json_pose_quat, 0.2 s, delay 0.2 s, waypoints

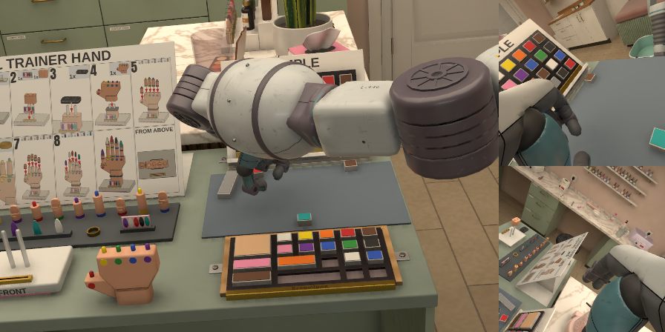R 647 -249 466, 0 0 -100, 100 0 0, 119, tips 21 -14 152, 30 130 154, 6 130 155. L 717 -16 -2, -4 -4 -100, 64 77 -6, 13, tips 24 -34 134, 26 -82 135, 8 -54 93. Camera 718 1156 628, 2 -89 -45, -100 2 -10
{"right": {"position": [0.647, -0.249, 0.466], "rotation": [0.001, -0.707, -0.707, 0.001], "gripper": 0.119, "thumb": [0.021, -0.014, 0.152], "index": [0.030, 0.130, 0.154], "middle": [0.006, 0.130, 0.155]}, "left": {"position": [0.717, -0.016, -0.002], "rotation": [0.011, -0.341, -0.940, 0.026], "gripper": 0.013, "thumb": [0.024, -0.034, 0.134], "index": [0.026, -0.082, 0.135], "middle": [0.008, -0.054, 0.093]}}

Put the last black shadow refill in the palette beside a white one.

{"right": {"rotation": [-0.001, -0.707, -0.707, 0.000]}, "left": {"position": [0.750, -0.068, -0.006], "rotation": [0.004, -0.469, -0.883, 0.006], "gripper": 0.014, "index": [0.025, -0.081, 0.135], "middle": [0.008, -0.054, 0.091]}}
